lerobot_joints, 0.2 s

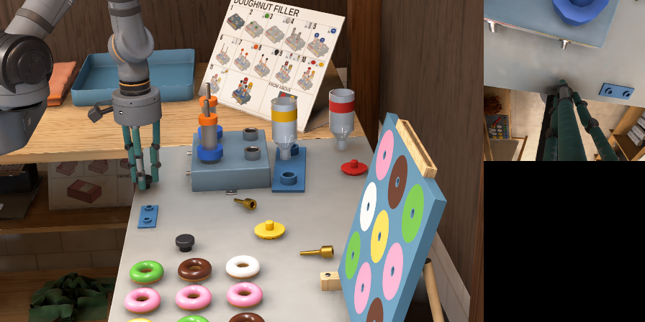R joints 44 -91 41 134 -1 6 -10, 355 86 26, -1 -1 -100, 82 -57 0, 34. Torso joints 799. Camera 553 -1496 764, 1 91 -41, 100 -3 -4
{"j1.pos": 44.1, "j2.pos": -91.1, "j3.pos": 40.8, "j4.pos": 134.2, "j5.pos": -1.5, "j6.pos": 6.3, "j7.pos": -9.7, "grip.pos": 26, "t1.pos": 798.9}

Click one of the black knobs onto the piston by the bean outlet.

{"j1.pos": 42.3, "j2.pos": -89.1, "j3.pos": 33.7, "j4.pos": 135.4, "j5.pos": -3.2, "j6.pos": 13.1, "j7.pos": -11.5, "grip.pos": 20, "t1.pos": 799.1}
